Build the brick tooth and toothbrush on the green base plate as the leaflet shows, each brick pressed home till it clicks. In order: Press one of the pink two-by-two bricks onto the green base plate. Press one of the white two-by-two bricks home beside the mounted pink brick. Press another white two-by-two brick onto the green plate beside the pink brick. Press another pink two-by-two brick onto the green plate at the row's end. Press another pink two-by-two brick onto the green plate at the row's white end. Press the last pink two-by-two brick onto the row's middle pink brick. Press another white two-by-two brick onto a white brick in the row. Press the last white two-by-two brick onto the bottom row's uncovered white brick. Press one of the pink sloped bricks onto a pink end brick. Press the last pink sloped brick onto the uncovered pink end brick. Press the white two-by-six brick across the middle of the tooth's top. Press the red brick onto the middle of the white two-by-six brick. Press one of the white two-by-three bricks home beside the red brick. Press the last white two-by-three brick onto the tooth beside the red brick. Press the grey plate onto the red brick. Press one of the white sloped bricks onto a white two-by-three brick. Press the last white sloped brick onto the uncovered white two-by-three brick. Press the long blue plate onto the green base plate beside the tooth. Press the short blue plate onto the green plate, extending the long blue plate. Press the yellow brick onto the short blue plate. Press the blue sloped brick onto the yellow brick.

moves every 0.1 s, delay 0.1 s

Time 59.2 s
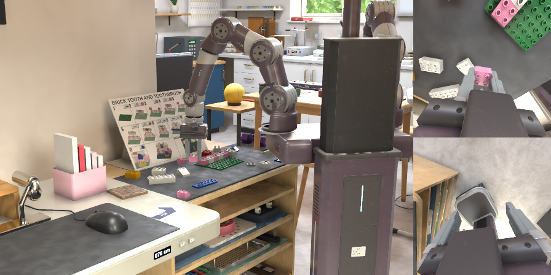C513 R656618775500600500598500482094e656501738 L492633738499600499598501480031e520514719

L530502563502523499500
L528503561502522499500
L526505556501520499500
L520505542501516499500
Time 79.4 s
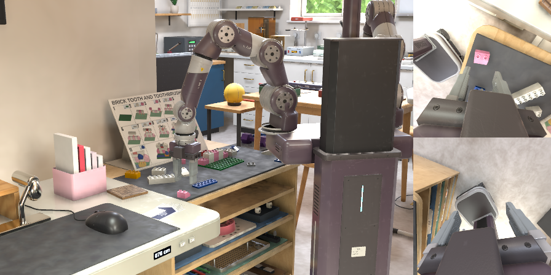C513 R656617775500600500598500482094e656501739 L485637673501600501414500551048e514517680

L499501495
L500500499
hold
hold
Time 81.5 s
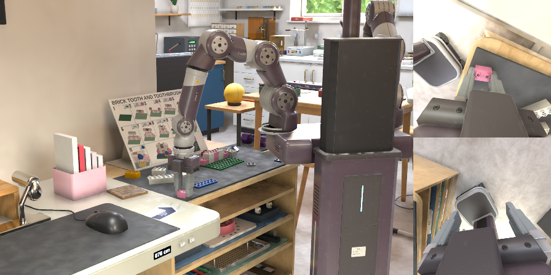C513 R656618775500600500598500482094e656501739 L484646671500600500414500551031e510524679

L505473527500528499500
L507466539500540500500
L508470546500547500500
L508479549501551499500
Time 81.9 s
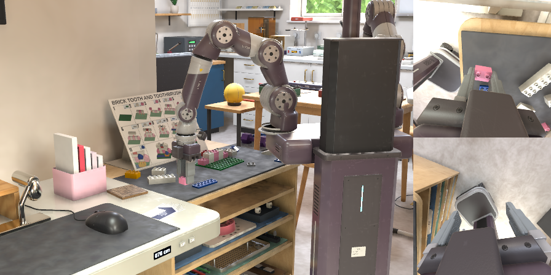C513 R656618775500600500598500482094e656501738 L486635682499600499441500580031e516515688

L508489550501552499500
L508496550501552499500
L509499550501552499500
L509500550501552499500
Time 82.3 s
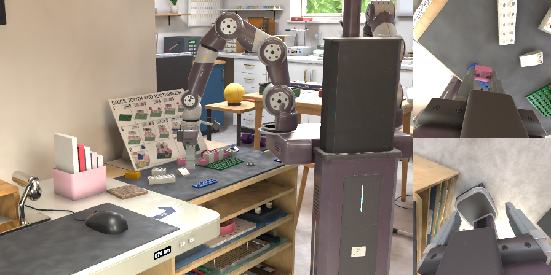C513 R656618775500600500598500482094e656501738 L489630703499600499513501599031e521510700

L509500551501552499500
L508499550501552499500
L508499550501552500500
L509500550502552499500
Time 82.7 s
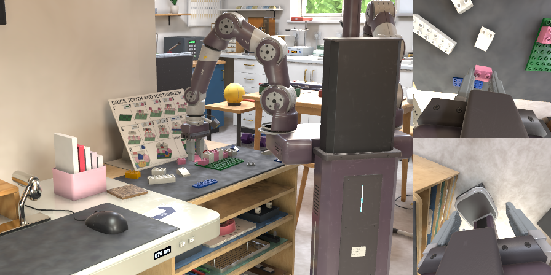C513 R656618775500600500598500482094e656501738 L493630725500600499579500561031e523511712

L508500550501552499500
L508501549501552500500
L508503547501549500500
L508505544501545499500
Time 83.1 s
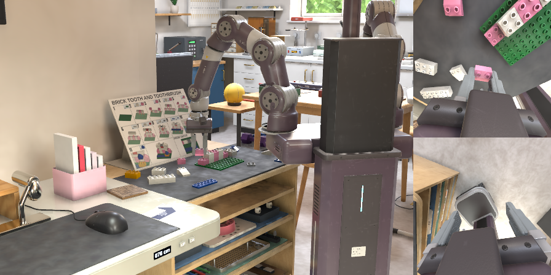C513 R656618775500600500598500482094e656501738 L497630746500600499599500488031e525513724

L506504533501534500500
L503503520501522500500
L501501509501511500500
L501500502
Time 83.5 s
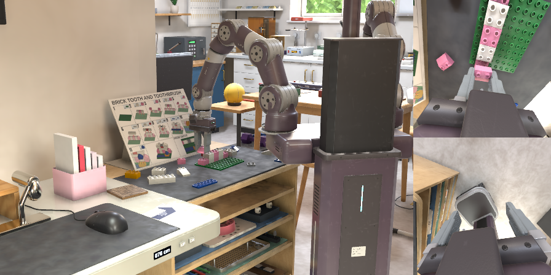C513 R656618775500600500598500482094e656501738 L499632760500600499580499441031e526517733

hold
hold
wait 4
L500499498
hold
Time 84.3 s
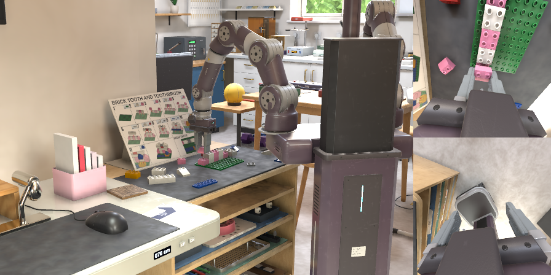C513 R656618775500600500598500482094e656501739 L499632761500600499579499438031e526517733

hold
hold
L501502500
L501506499501500500500
L501509499
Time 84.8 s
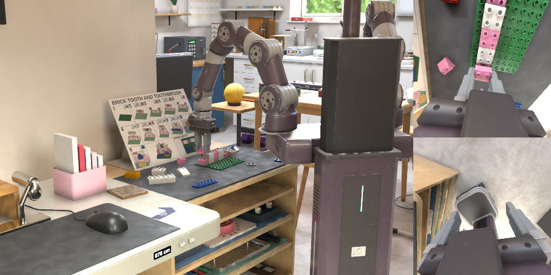C513 R656618775500600500598500482094e656501739 L499633761501600499579499438031e526518733

L501510499
L501508500
L501506501
L502504500
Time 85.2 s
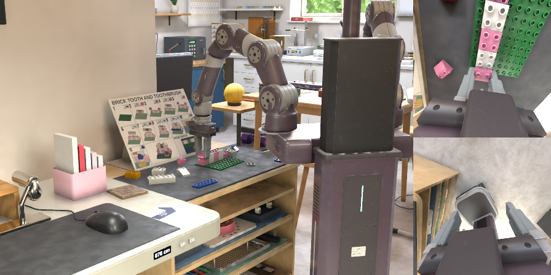C513 R656618775500600500598500482094e656501738 L499638761501600500579500438031e524521735

L501503499
L501504499
L501507499
L501509499
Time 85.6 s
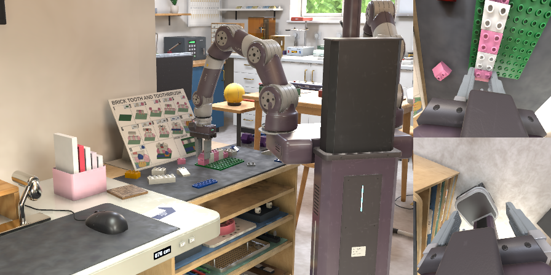C513 R656618775500600500598500482094e656501739 L499639761500600500579500438031e524522735

L501509499
hold
hold
L501504499
